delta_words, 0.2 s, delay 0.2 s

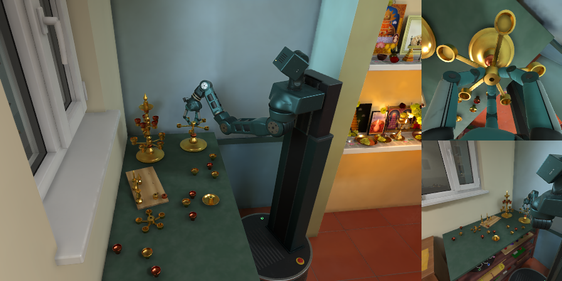R -76 855 1627, 0 100 -1, 98 0 18, 27, tips 0 -22 151, 19 11 151, -18 11 151. Base. Camera 1019, 2 51 86, 100 -3 0

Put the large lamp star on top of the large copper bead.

R down 9 near 2 tipaway 0 close 15t500513494i485487491m518489489 B500500500
